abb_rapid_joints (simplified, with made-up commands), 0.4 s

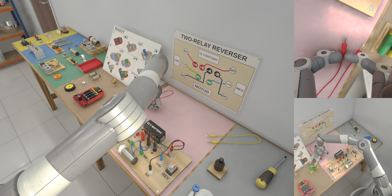R joints 23 61 58 69 -62 84 -99, 721 140 857, -5 21 -98, -24 95 22, 3, tips 0 -14 158, 30 123 159, 0 13 159, -30 124 158. Torso joints 650. Base. Camera 212 -388 1553, 52 54 -66, 70 -72 -3
MoveAbsJ [22.6,61.1,58.4,69.4,-62.4,84.5,-99.4], v10, fine, tool0;
g_MoveTo 3.4;
Set_thumb [0.0,-14.0,157.6];
Set_index [30.3,122.5,158.9];
Set_middle [0.0,12.7,159.2];
Set_ring [-30.3,123.6,158.1];
Set_torso [650.0];
Set_base [0.0,0.0,0.0];

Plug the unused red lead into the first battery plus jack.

MoveAbsJ [22.7,60.1,58.7,69.2,-61.8,85.7,-100.1], v40, fine, tool0;
g_MoveTo 0.0;
Set_thumb [0.0,-9.0,155.5];
Set_index [30.3,109.3,169.1];
Set_middle [0.0,6.4,155.8];
Set_ring [-30.3,109.1,168.8];
